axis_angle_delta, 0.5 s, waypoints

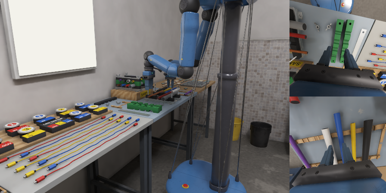R 474 -423 68, 0 1 -100, 100 1 0, 30. L 389 134 160, 0 0 -100, 0 100 0, 42. Base. Camera -359 1423 456, 51 -83 -23, -86 -52 -1

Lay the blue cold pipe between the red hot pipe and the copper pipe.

right position: 1.5 -3.9 -1.1; rotation: -0.96 -0.28 -0.02 0.4
left position: 0.0 0.0 0.0
base: 0.0 0.0 0.0
